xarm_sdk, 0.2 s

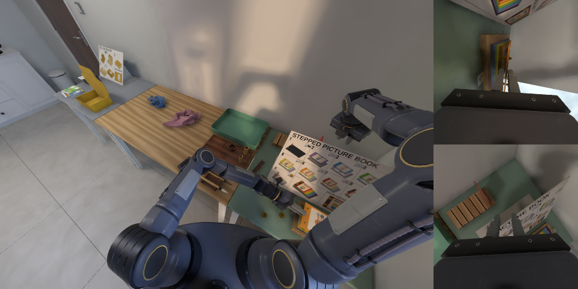R 490 -496 1071, 17 -44 -88, -86 -50 8, 24. L 263 -372 808, -49 -85 -21, -10 -19 98, 9. Base. Head 4 50. Camera 49 3 1518, 64 5 -77, 7 -100 0
right.set_servo_cartesian([489.8, -496.3, 1070.8, 174.6, -27.6, -57.2])
right.set_gripper_position(186)
left.set_servo_cartesian([263.1, -372.5, 808.2, 102.3, 0.4, -29.9])
left.set_gripper_position(68)
base.move(0.0, 0.0, 0.0)
head.move(4.1, 50.0)

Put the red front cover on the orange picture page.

right.set_servo_cartesian([557.1, -525.6, 1067.3, 177.8, -29.6, -41.7])
left.set_servo_cartesian([270.1, -358.9, 810.4, 103.1, 0.3, -29.9])
left.set_gripper_position(73)
